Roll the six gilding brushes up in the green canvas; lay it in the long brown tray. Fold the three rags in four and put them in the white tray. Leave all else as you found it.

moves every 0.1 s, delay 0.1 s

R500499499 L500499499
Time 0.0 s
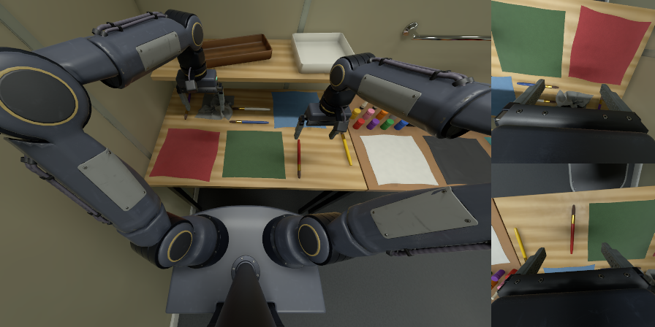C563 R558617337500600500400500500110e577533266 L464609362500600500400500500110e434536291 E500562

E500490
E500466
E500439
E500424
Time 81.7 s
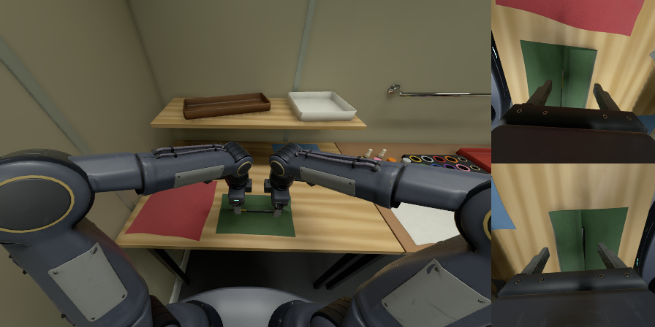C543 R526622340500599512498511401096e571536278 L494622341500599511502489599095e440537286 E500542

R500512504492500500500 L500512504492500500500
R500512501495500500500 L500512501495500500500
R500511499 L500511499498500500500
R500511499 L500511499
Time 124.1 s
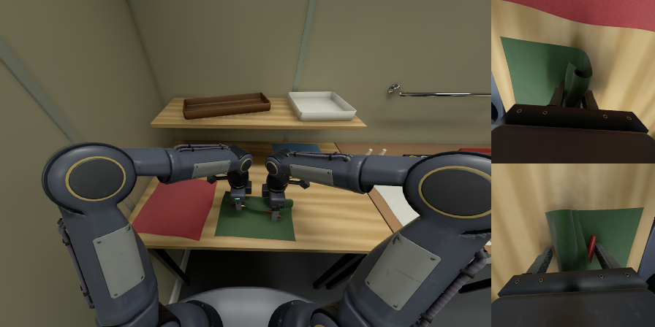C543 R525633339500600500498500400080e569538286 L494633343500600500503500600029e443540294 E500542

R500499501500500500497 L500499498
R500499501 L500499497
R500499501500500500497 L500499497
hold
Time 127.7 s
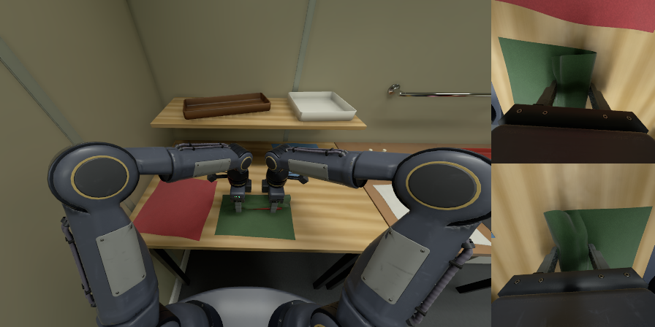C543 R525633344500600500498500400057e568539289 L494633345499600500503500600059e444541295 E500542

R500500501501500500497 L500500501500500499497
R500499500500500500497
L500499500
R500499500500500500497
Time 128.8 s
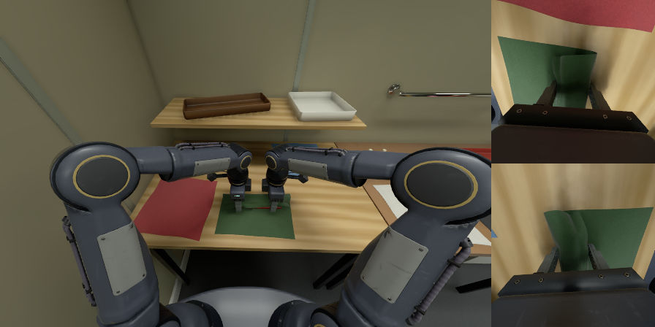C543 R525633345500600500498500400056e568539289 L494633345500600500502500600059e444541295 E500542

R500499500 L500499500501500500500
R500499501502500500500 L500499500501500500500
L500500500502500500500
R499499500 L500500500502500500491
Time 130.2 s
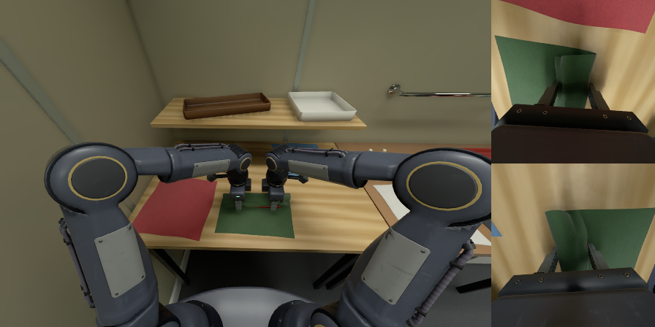C543 R525633346500600503498503400056e568539289 L494633347500600504502496600056e444540294 E500542

R499499498498500500500 L501500498497500500500
R499499498498500501500 L500500498497500500500
R499499498498500501500
L500500499499500500500
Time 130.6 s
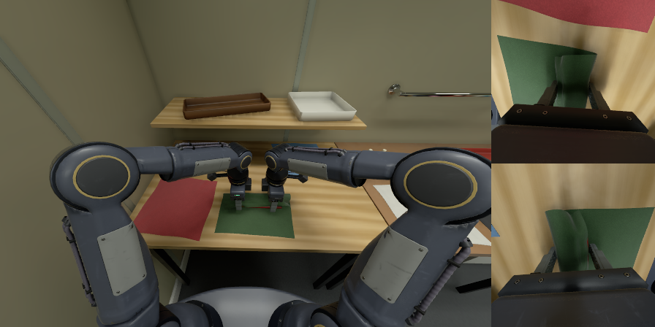C543 R525633346500600501498501400068e568539289 L494633346500600501502499600057e444541295 E500542

hold
hold
hold
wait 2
R500497500
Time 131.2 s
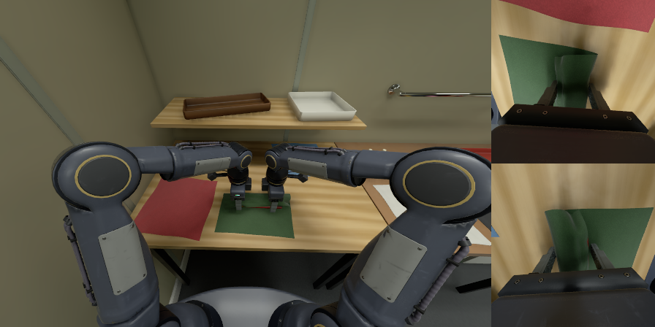C543 R525633346500600500498500400068e568540290 L494633347500600500502500600057e444541296 E500542

R500494499
R500490499
R500486499
R500484499
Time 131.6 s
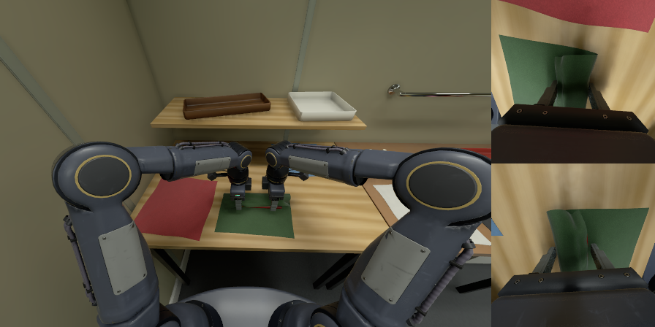C543 R525629346500600500498500400068e569539288 L494633347500600500502500600057e444541296 E500542

R500484498
R500484497
R500483495
R501483488
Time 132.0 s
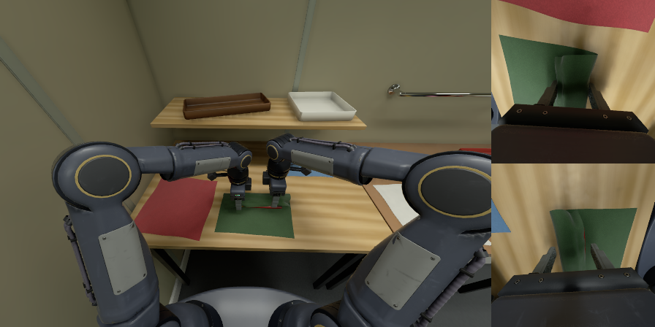C543 R525622345500600500498500400068e570538285 L494633347500600500502500600057e444541296 E500542

R503485480
R504491475
R504497475
R502500484
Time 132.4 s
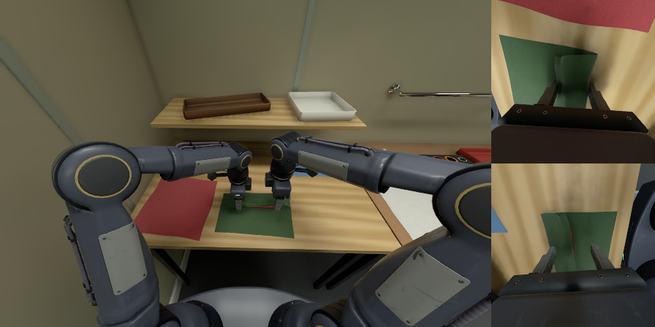C543 R527618336500600501498501400068e572535276 L494633347500600500502500600057e444541296 E500542

R501500494
R500500499
hold
R500499499500500500496
R501500491
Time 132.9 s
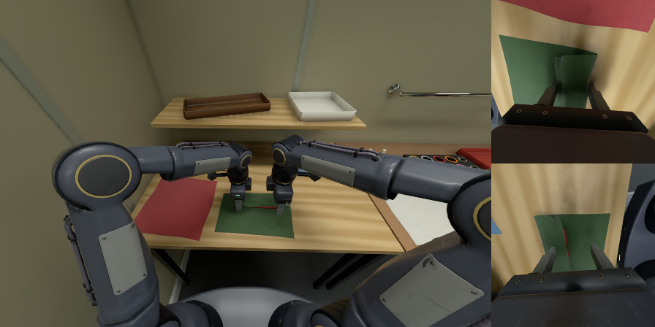C543 R527619334500600500498500400068e573535275 L494633347500600500502500600057e444541296 E500542

R503501478
R504502472
R503503472
R502505477499500500496
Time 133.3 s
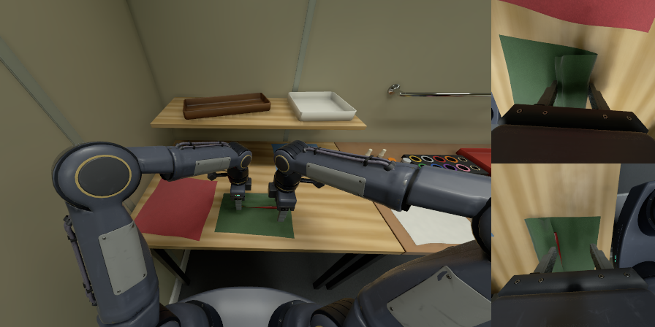C543 R529619326500600501498501400064e575534267 L494633347500600500502500600057e444541296 E500542

R502506481
R501509485500500500496
R500511487
R500511490500500500496
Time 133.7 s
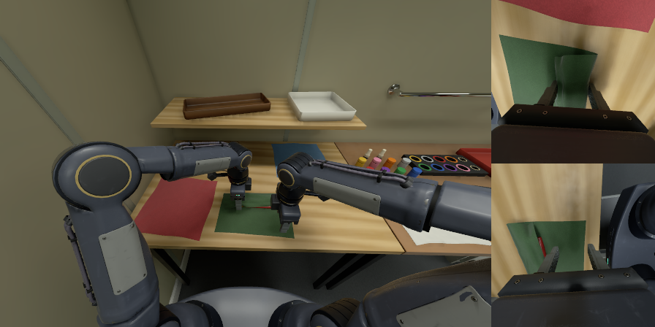C543 R529623318500600500498500400056e577534263 L494633347500600500502500600057e444541296 E500542

R500510494
R500508496500500500496
R500505497
R500502498500500499496
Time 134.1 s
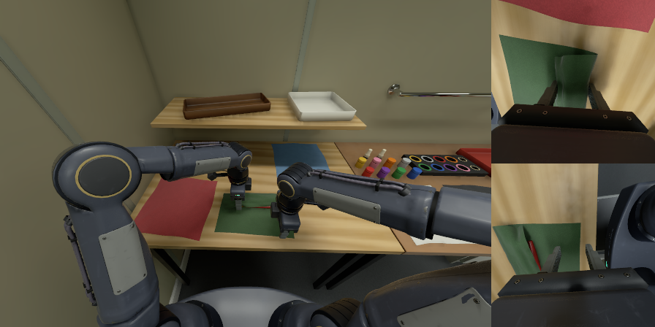C543 R529627316500600500498500400048e577534264 L494633347500600500502500600057e444541296 E500542

hold
R500500500500500500496
hold
R500499499500500500496
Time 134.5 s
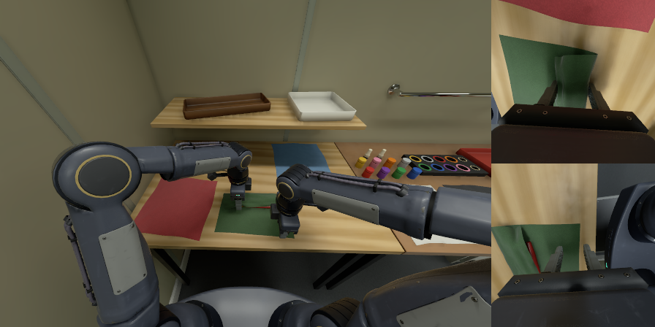C543 R530628316500600500498500400040e576534264 L494633347500600500502500600057e444541296 E500542

R499499499
R499499499500500500496
hold
R500500499500500500496
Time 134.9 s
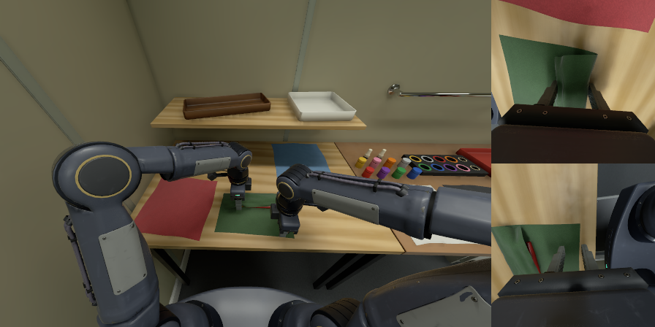C543 R529627316500600500498500400032e576534264 L494633347500600500502500600057e444541296 E500542

hold
R500500499500500500496
hold
R500499499500500500497
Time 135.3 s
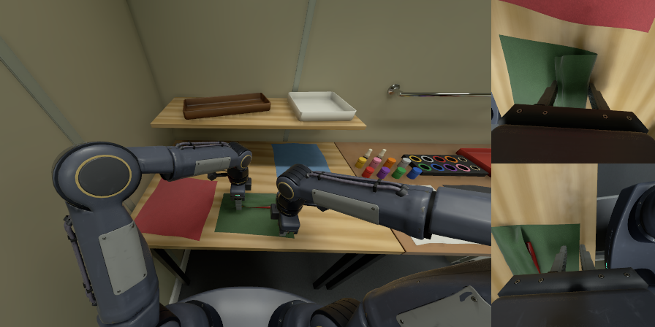C543 R529628316500600500498500400024e576534264 L494633347500600500502500600057e444541296 E500542

hold
hold
hold
hold
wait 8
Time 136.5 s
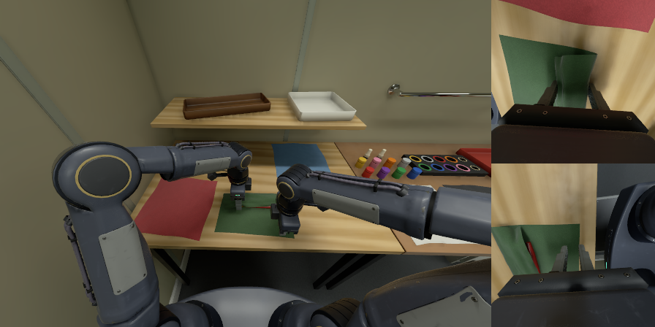C543 R529627316500600500498500400021e576534264 L494633347500600500502500600057e444541296 E500542

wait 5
R499502500
R499504500
R500507499
R500508499
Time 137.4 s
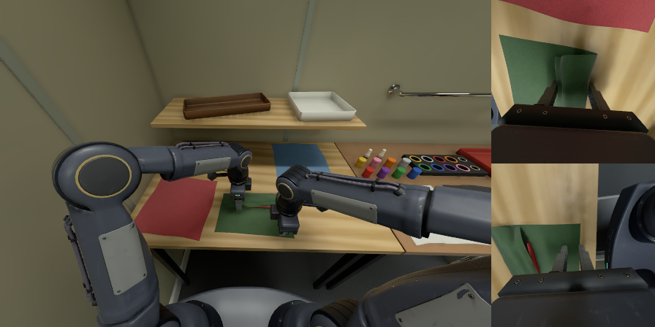C543 R529629316500600500498500400021e576534265 L494633347500600500502500600057e444541296 E500542

R500508500
R500507500
R500506499
R500504499
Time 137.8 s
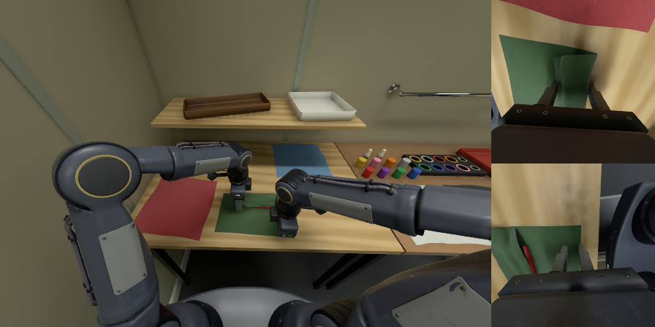C543 R529633316500600500498500400021e576534267 L494633347500600500502500600057e444541296 E500542

R500503499
R500502499
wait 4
R500501499500500500497
hold
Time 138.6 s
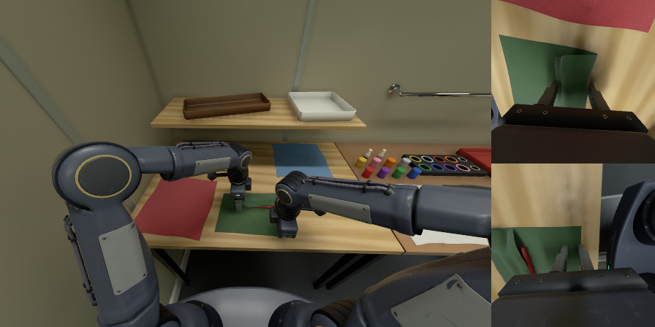C543 R529634316500600500498500400021e575534268 L494633347500600500502500600057e444541296 E500542

hold
R500501499500500500497
hold
R500501499500500500497
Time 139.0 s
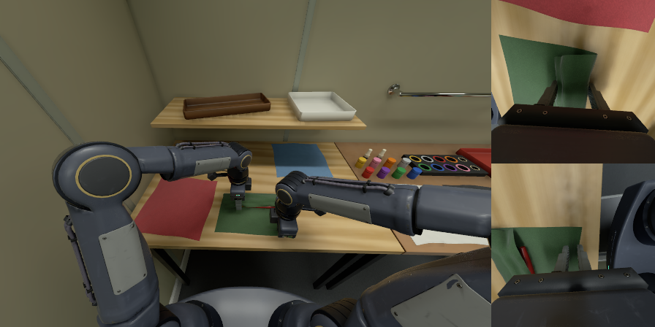C543 R529634316500600500498500400015e575534268 L494633347500600500502500600057e444541296 E500542

hold
R500501499500500500497
hold
R500501499500500500497
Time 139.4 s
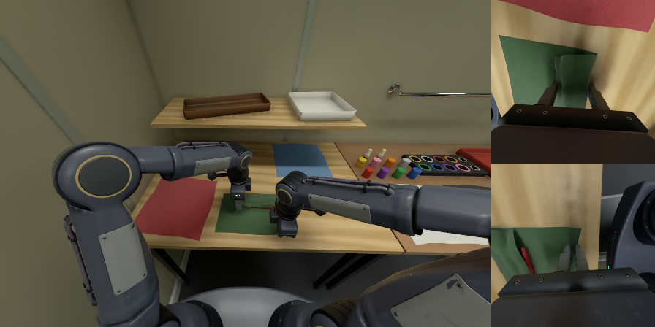C543 R529633316500600500498500400009e575534268 L494633347500600500502500600057e444541296 E500542

hold
R500501499500500500497
hold
hold
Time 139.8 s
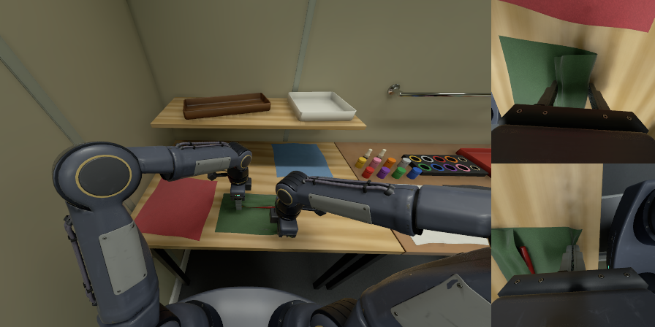C543 R529633316500600500498500400001e575534268 L494633347500600500502500600057e444541296 E500542

hold
R500501500
R500501500500500500507
R500501501
hold
R500501501
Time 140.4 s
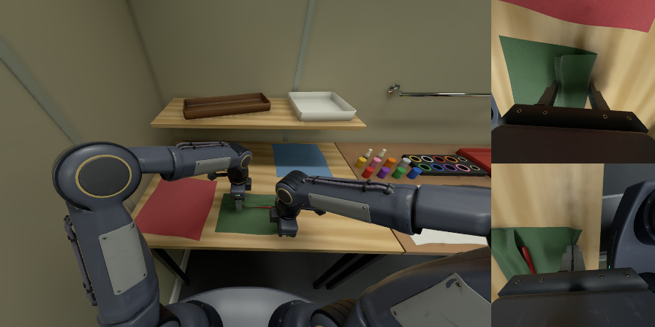C543 R529633317500600500498500400001e575534268 L494633347500600500502500600057e444541296 E500542

R500501501
R500501502
hold
R500501501
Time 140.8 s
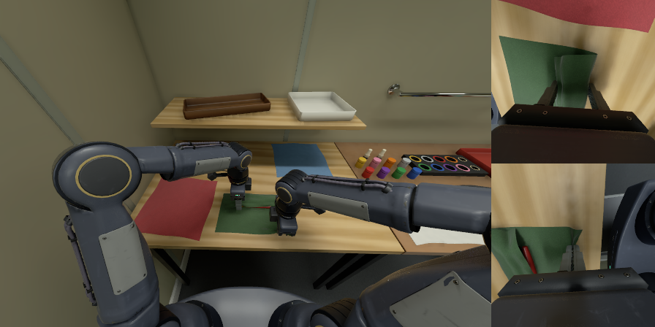C543 R529633318500600500498500400002e575534269 L494633347500600500502500600057e444541296 E500542

R500501501
R500501501
R500501501
hold
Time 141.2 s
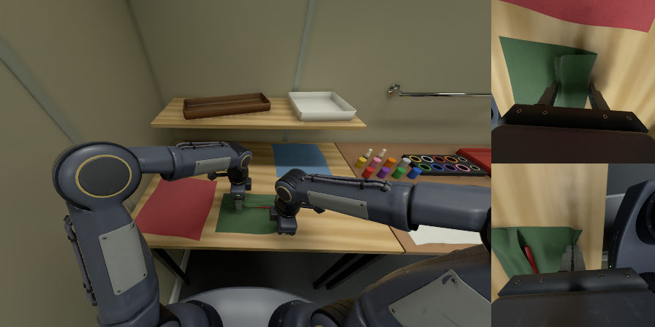C543 R529633318500600500498500400002e575534269 L494633347500600500502500600057e444541296 E500542

hold
hold
hold
hold
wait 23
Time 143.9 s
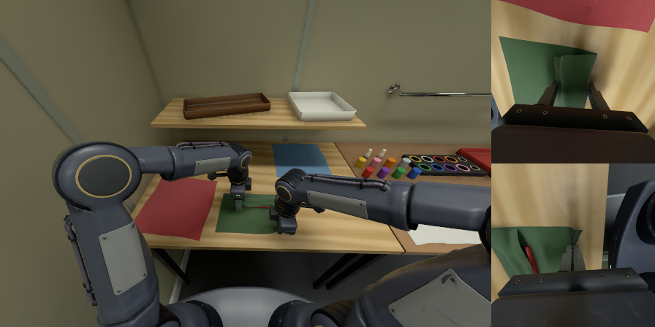C543 R529633318500600500498500400002e575534269 L494633347500600500502500600057e444541296 E500542

hold
R500499499500500500504
R500498500
R500495501
R500491501
R500486503
R500483505
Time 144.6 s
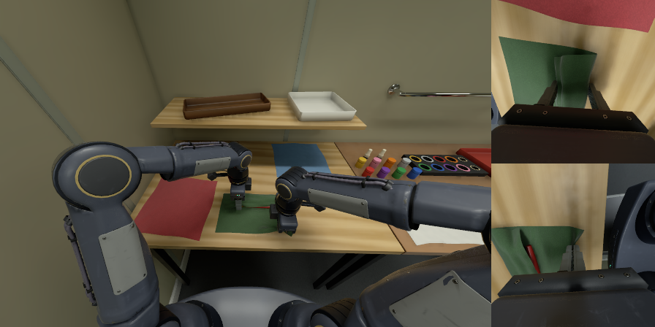C543 R529631319500600500498500400001e575534268 L494633347500600500502500600057e444541296 E500542

R500482506
R500482508
R499483509
R499484510
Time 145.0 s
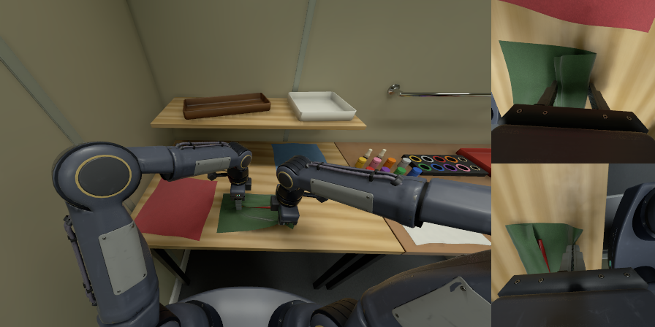C543 R530623322500600500498500400001e576534267 L494633347500600500502500600057e444541296 E500542

R500484511
R500486513
R500488514498500499500
R499490515497500499500
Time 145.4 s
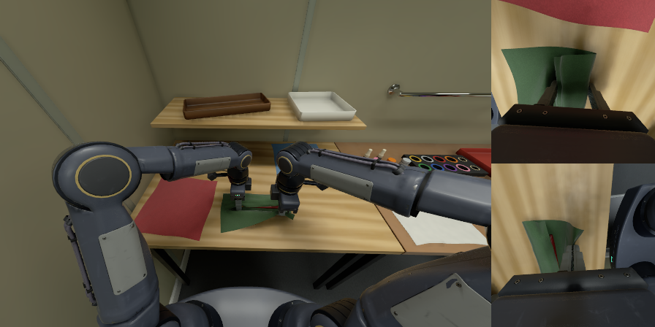C543 R529617328500600499498499400001e575535270 L494633347500600500502500600057e444541296 E500542

R499492517496500500500
R499494517497500500500
R499496516497500500500
R499497515497500500500
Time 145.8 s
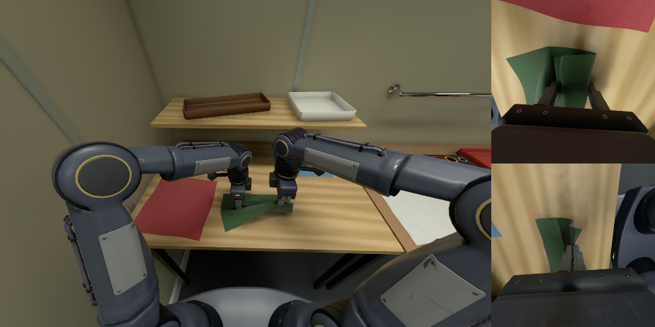C543 R529614335500600494498494400001e572536278 L494633347500600500502500600057e444541296 E500542

R499498513
R499499510499500500500
R500499507499500500500
R500499504499500500500
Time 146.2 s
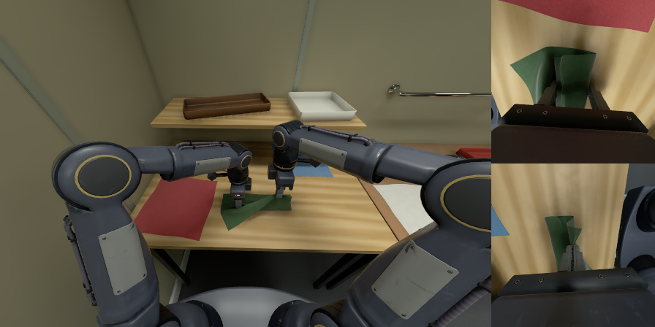C543 R529613340500600490498490400001e571537283 L494633347500600500502500600057e444541296 E500542

hold
R500500500
hold
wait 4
R499499502499500500500
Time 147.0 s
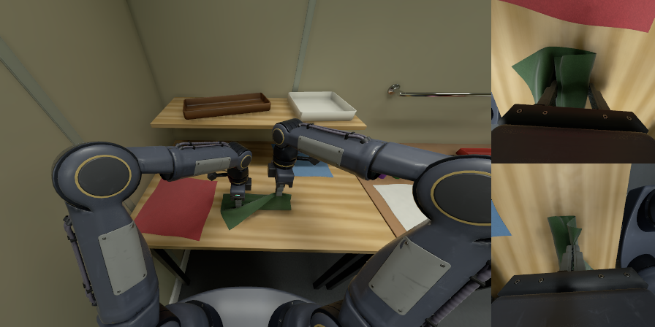C543 R529614341500599490498490401001e571537284 L494633347500600500502500600057e444541296 E500542

R499500505498500500500
R500501509497500500500
R500502511497500500500
R499503513497500500500
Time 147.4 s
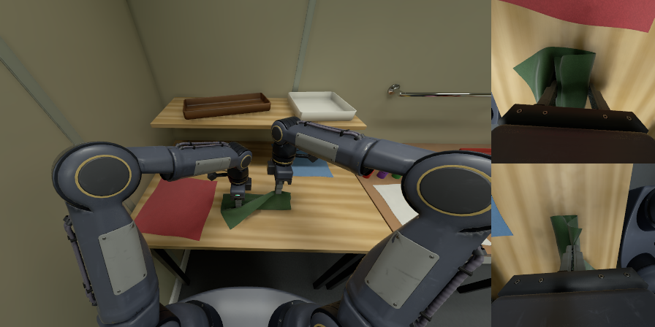C543 R529614345500599486498486401001e569539288 L494633347500600500502500600057e444541296 E500542

R499505513496500500500
R499507512496500500500
R499508511497500500500
R499509510497500500500
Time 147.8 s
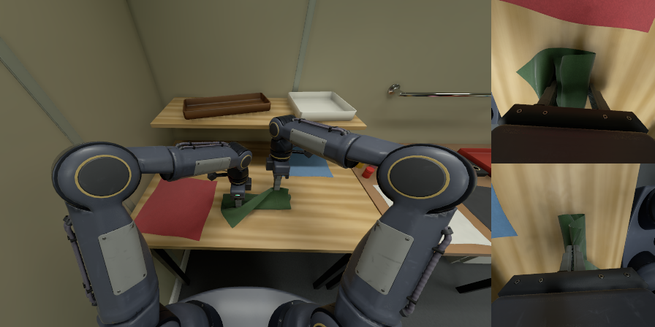C543 R528617351500598480498480402001e567543296 L494633346500600500502500600057e444541296 E500542

R500510509497500500500
R500512508
R500511506499500500500
R500509504
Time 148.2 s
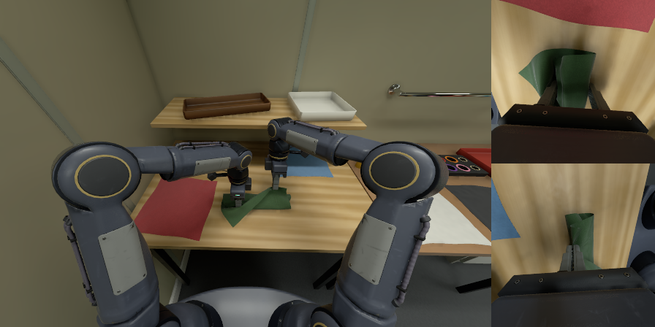C543 R528622354500597477498477403001e565546301 L494633346500600500502500600057e444541296 E500542

R500507503499500500500
R500505501
R499503500
hold
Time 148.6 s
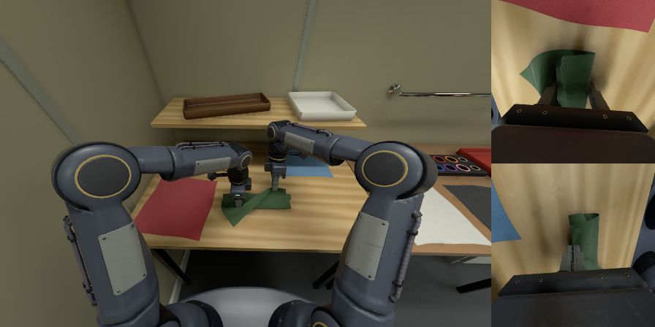C543 R528624355500597476498476403001e565547303 L494633346500600500502500600057e444541296 E500542

hold
hold
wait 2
R500501500
R500503501
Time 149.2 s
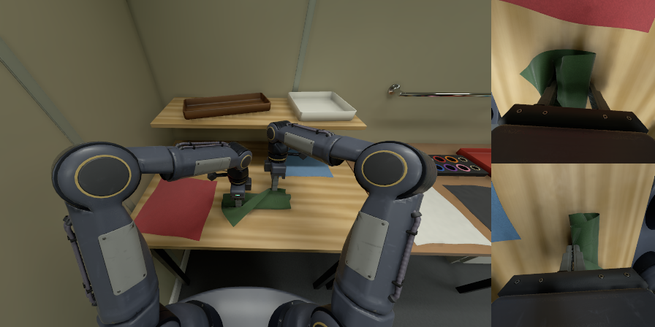C543 R528625355500597476498476403001e565547303 L494633346500600500502500600057e444541296 E500542

R500504501
R500505501
R500506501
R500506501
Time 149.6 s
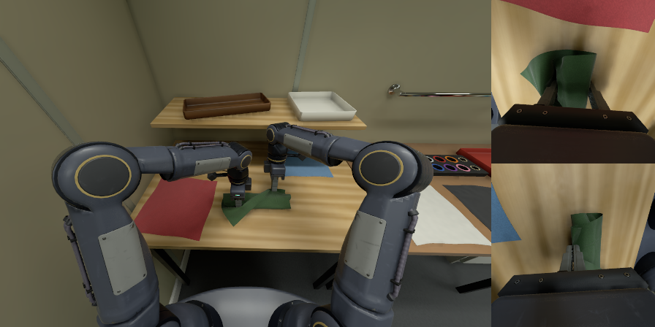C543 R528627356500597476498476403001e565548305 L494633346500600500502500600057e444541296 E500542

R500506500
R500505500
hold
R500501500
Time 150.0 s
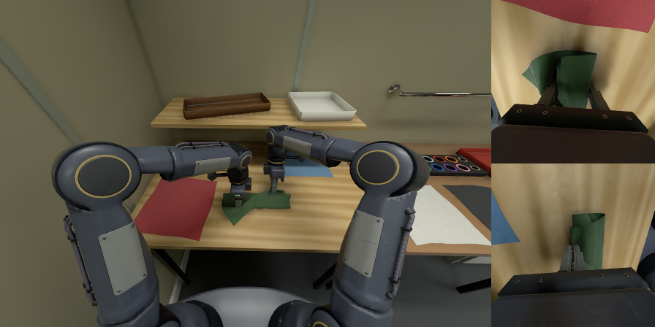C543 R528629357500597476498476403001e564549305 L494633347500600500501500600057e444541296 E500542

hold
hold
R500500499
hold
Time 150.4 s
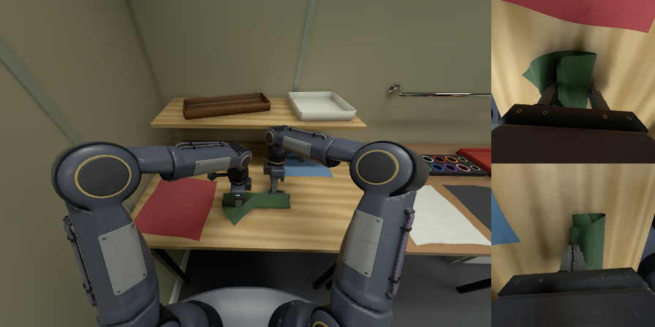C543 R528630357500597476498476403001e564549305 L494633347500600500501500600057e444541296 E500542

hold
hold
L500500499500501500510
L500500499500501500507
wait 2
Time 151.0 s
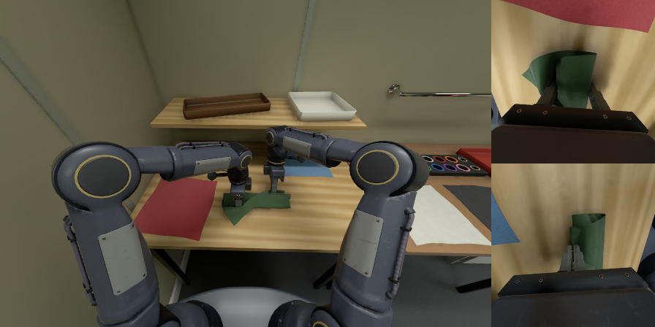C543 R528630357500597476498476403001e564549305 L494633346500600500502500600064e444541296 E500542

hold
hold
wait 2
L500498499
L500495499
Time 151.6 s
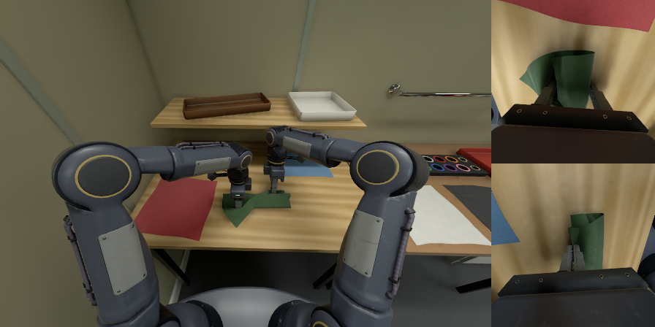C543 R528630357500597476498476403001e564549305 L494633346500600500502500600064e444541296 E500542

L499492499
L499489499
L499486499
L499483498
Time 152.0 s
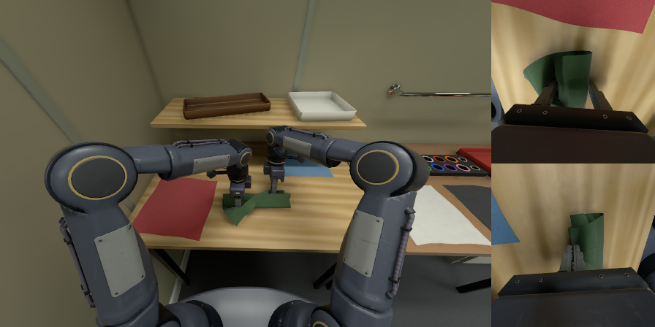C543 R528630357500597476498476403001e564549305 L493629346500600500502500600064e443540294 E500542

L499480498
L497480494
L496484490
L496490490
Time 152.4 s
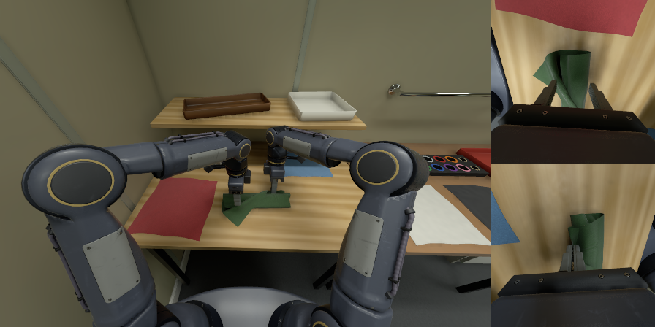C543 R528630356500597476498476403001e564549305 L492621344500600500502500600064e441538290 E500542

hold
hold
hold
hold
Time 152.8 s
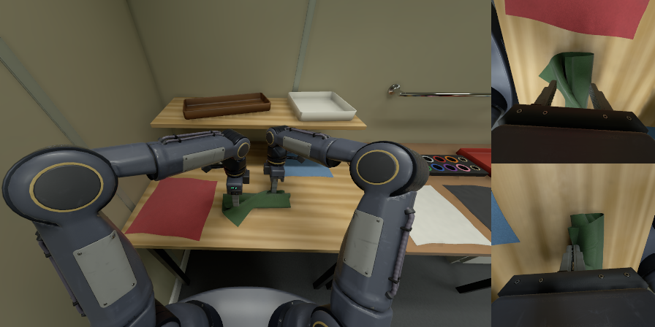C543 R528630357500597476498476403001e564549305 L492620343500600500502500600064e440538289 E500542

L497497490500500500494
L494495481
L494496478
L495499480500500500494
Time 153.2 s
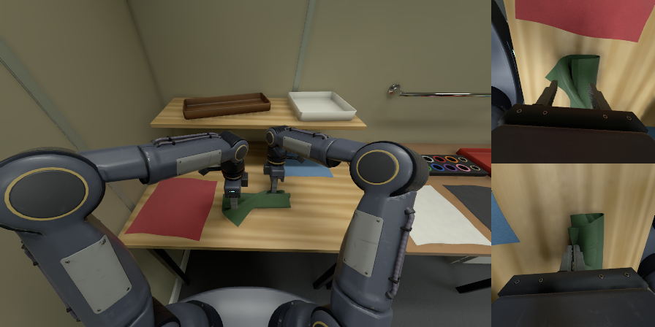C543 R528630356500597476498476403001e564549305 L490619337500600500502500600058e437536284 E500542

L496502481500500500494
L497504482500500500494
L498505485500500500494
L498505488500500500494
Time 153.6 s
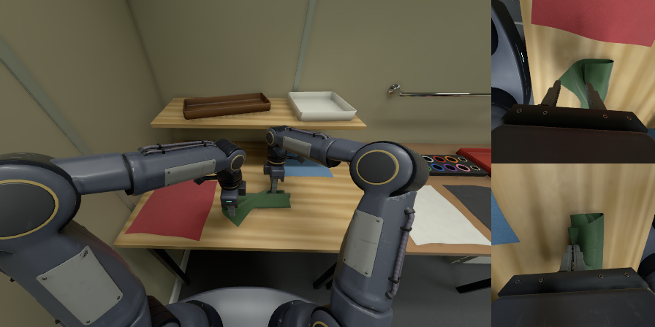C543 R528630357500597476498476403001e564549305 L489621330500600500502500600046e435535279 E500542

L499504491499500500494
L499503494500500500494
L500501497500500500494
L500500498500500500494
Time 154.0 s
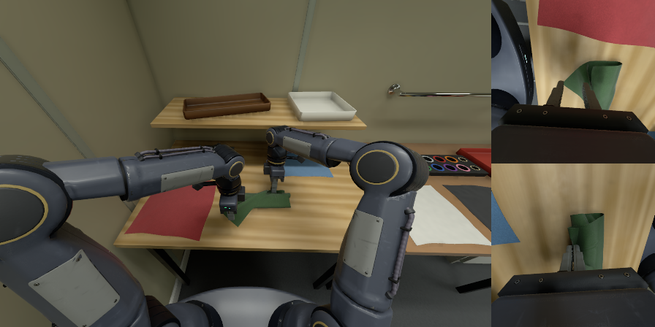C543 R528630357500597476498476403001e564549305 L488622328500600500502500600034e434535278 E500542

L500500499500500500494
L500500499500500500494
L500499499500499500494
L501499500500497500497
